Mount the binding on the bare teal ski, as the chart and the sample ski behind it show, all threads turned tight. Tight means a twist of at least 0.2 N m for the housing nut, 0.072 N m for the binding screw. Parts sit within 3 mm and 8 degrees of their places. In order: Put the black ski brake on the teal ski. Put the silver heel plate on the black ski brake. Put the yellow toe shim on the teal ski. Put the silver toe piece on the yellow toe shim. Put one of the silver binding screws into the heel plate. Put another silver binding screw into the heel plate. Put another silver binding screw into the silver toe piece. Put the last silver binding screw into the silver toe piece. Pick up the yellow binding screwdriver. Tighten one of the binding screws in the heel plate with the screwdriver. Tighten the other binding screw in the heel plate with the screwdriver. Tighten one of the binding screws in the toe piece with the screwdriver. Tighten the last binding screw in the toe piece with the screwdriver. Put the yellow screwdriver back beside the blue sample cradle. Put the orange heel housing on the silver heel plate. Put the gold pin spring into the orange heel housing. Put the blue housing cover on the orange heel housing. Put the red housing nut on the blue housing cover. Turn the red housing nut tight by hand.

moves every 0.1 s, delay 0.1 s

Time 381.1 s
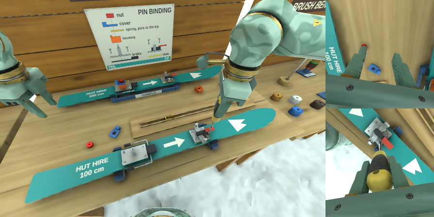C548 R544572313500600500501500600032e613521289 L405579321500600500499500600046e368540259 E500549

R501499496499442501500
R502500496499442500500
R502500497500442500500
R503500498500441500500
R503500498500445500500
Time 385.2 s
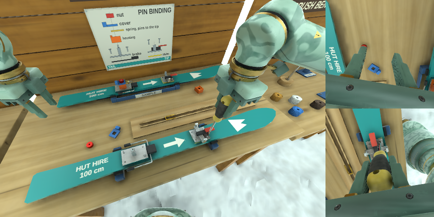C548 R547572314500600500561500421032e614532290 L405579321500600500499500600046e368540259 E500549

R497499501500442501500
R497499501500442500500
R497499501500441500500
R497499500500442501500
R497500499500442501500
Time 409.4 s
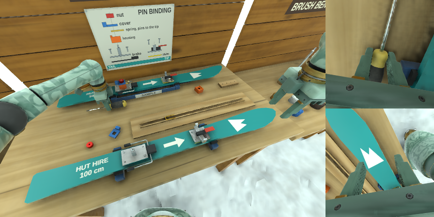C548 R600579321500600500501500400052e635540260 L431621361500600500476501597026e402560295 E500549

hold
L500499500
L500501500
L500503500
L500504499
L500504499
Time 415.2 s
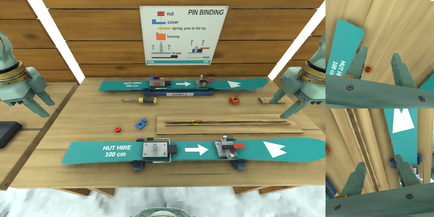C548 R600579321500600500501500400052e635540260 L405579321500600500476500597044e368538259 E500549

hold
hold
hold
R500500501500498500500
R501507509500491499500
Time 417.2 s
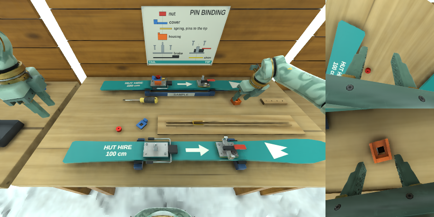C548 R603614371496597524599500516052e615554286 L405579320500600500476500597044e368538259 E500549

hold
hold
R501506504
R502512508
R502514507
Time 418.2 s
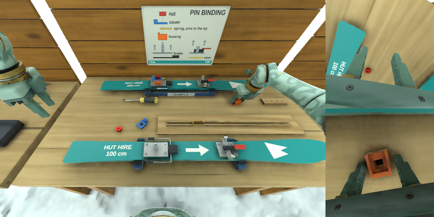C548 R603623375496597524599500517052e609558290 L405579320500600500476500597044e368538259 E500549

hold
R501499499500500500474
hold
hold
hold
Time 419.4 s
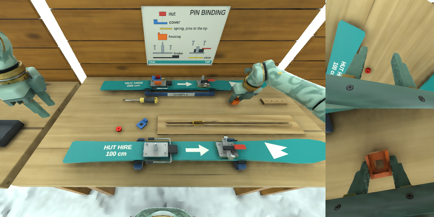C548 R590616366502597525600499496035e615555285 L405579321500600500476500597044e368538259 E500549

R453488467500521501500
R452488467499522501500
R452488467499522500500
R451488467499522500500
R450487467499522500500e483492518
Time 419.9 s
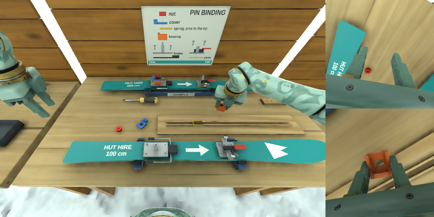C548 R567610350510597523591500459035e614555287 L405579320500600500476500597044e368538259 E500549

R451487468499522500500e479483522
R452487467500522500500e475480524
R451487467500522500500e469480525
R451487467499522500500e464480525
R451486467499522500500e459484524
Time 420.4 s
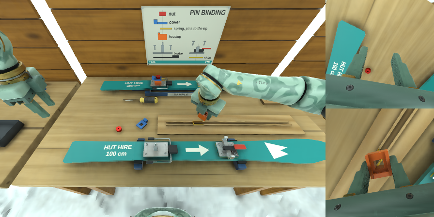C548 R540603331518597517567501426035e599545299 L405579321500600500476500597044e368538259 E500549

R451487467499522500500e455492521
R450486466500522500500e452492518
R450486466500522500500e452493514
R450487467500522500500e449493511
R451488467500522500500e449496507
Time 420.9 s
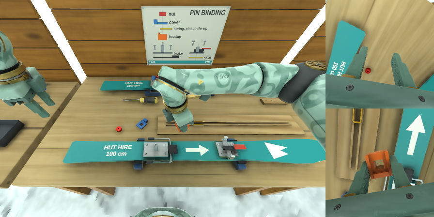C548 R514596313524597508530500405035e573540308 L405579321500600500476500597044e368538259 E500549

R453491468500521501500e452502503
R458495471500519501500e457508500
R471502479499514501500
R484508489499508500500
R494507496
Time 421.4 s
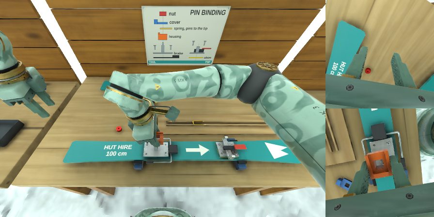C548 R495595300525597500501500400035e553543308 L405579320500600500476500597044e368538259 E500549

hold
hold
R500499500
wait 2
R500501499
R499502498501499501500
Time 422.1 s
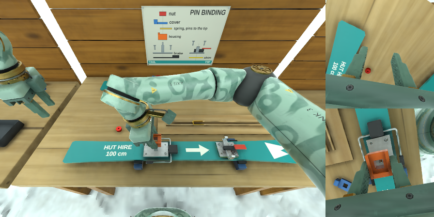C548 R494596300525597500500500400035e553544308 L405579320500600500476500597044e368538259 E500549

R498504498
R499505499
R500505500
R500505500
R500505499
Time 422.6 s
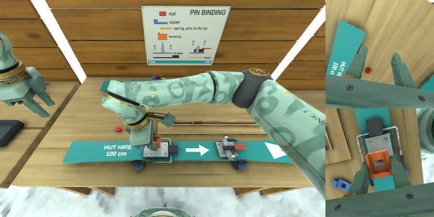C548 R494599300524597501501500400035e552546308 L405579320500600500476500597044e368538259 E500549

R500505499
R501505499
R501505500
R500504500
R500504499
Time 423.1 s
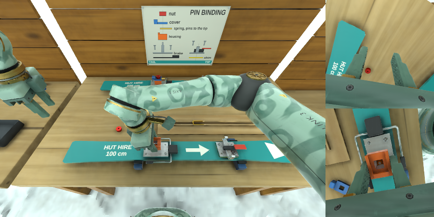C548 R494601299524597501501500400035e553548308 L405579320500600500476500597044e368538259 E500549

R500506500
R500505500
R500505500
R500505500
R500505500
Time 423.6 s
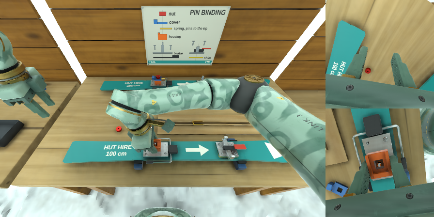C548 R494605299524597501501500400035e553550308 L405579320500600500476500597044e368538259 E500549

R500505500
R500505500
R500505500
R500505500
R500505500
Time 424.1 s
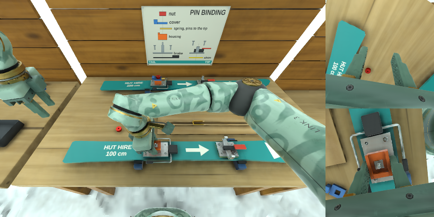C548 R494608299524597501501500400035e553552307 L405579320500600500476500597044e368538259 E500549

R500504500
R500505500
R500504500
hold
hold
R500500500
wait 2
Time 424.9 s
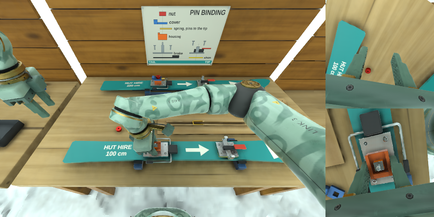C548 R494609300524597500501500400035e553553307 L405579320500600500476500597044e368538259 E500549

hold
hold
hold
hold
hold
R500500500500500500512
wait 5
R500489499
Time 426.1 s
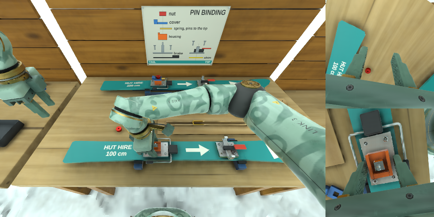C548 R494609300524597500501500400047e553553307 L405579320500600500476500597044e368538259 E500549

R500478499
R503469501500496500500
R506466504500490501500
R513477508499480502500
R519491512499469502491
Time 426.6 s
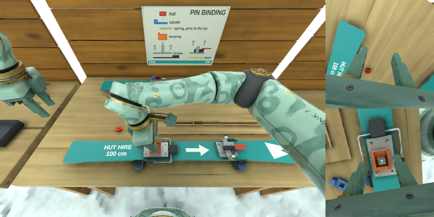C548 R496596301523597503513500401047e557542309 L405579320500600500476500597044e368538259 E500549

R522499514499465502500
R521501514498464502500
R521504514498464502500
R522506514498464502500
R522507514498464502500
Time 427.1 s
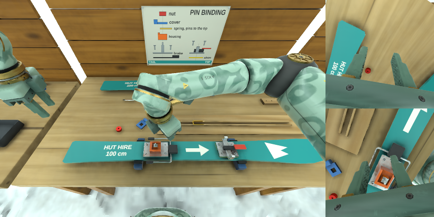C548 R507596309513598513572500431038e574537308 L405579320500600500476500597044e368538259 E500549

R521507514498465502500
R521508513497465501500
R521508514497464501500
R521509514497464501500
R522508514497464500500
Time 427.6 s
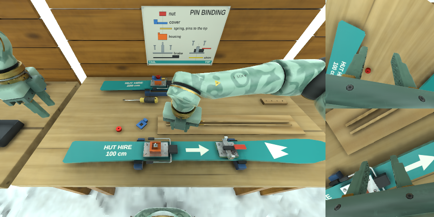C548 R519601317501599513600500492038e592536303 L405579320500600500476500597044e368538259 E500549

R522508513497465499500
R521508513498465499500
R521508514498464499500
R521508514497464499500
R521508514497464499500
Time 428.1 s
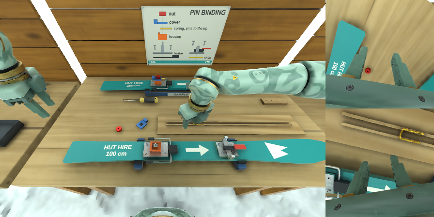C548 R531606325496600506582500557038e601535299 L405579320500600500476500597044e368538259 E500549

R522508514498464498500
R522508513499463498500
R521507513499464498500
R520507513499466497500
R518507512500469497500
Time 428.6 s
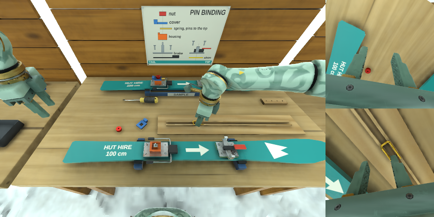C548 R544611333498600500521500598038e603533297 L405579320500600500476500597044e368538259 E500549

R514505509500477498500
R509503505500485499500
R504501502500492500500
R501500500
hold
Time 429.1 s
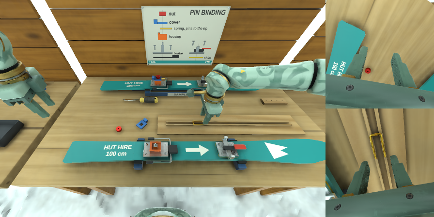C548 R548612336500600500496500600038e604533297 L405579320500600500476500597044e368538259 E500549

hold
R500509499500502500500
R499518499500504500500
R499518500
R500513500
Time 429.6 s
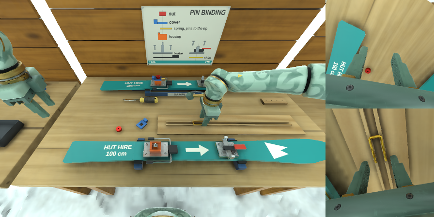C548 R548618336500600500499500600038e603536298 L405579320500600500476500597044e368538259 E500549

R500506500
hold
hold
R500500499500501500479
hold
